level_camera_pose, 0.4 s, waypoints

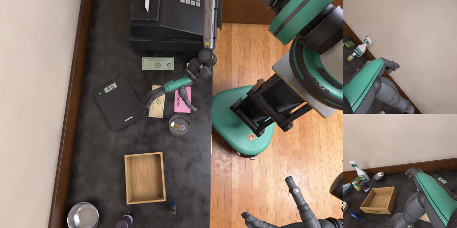R -11 763 153, -10 56 -82, -99 -8 7, 96, tips 15 -37 106, 21 130 107, 4 130 108, -13 131 104, -31 125 83. L 203 486 -95, -63 5 77, 77 -1 63, 96, tips 15 12 123, 21 -106 124, 4 -106 125, -13 -107 122, -28 -104 102. Camera 1005, -1 98 18, 100 1 0
R497691288490556418401492507096t500500500i500500500m500500500r500500500l500500500 L551622226437505577577499563096t500500500i500500500m500500500r500500500l500500500

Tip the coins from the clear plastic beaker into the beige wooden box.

R506718294495563423400501507096t500501501r500500501
